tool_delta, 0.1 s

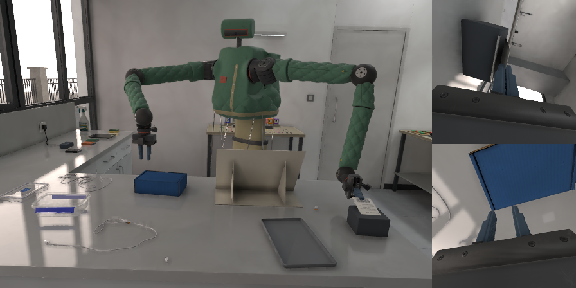R -352 405 1404, 0 100 0, 98 0 -20, 30. L 638 492 1145, -10 17 -98, -2 -98 -17, 0. Base. Camera 590, 1 23 97, 100 -2 0

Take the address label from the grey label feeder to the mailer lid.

R501500500500500500500 L496534486500500500499 B500500500
